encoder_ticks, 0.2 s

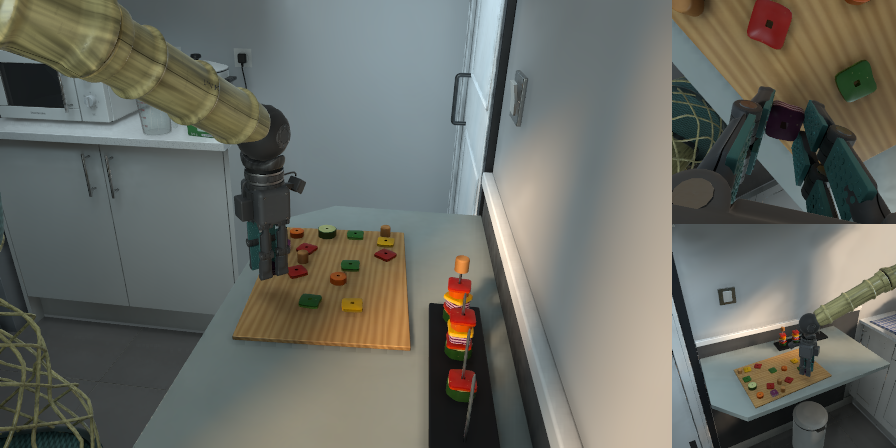R joints 129 43 36 110 -69 -59 30, 699 -265 71, 0 1 -100, 32 -95 -1, 28. Torso joints 685. Camera 637 -1072 525, 20 88 -43, 98 -22 1
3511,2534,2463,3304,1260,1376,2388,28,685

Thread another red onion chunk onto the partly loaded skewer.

3528,2550,2468,3263,1289,1337,2376,27,686
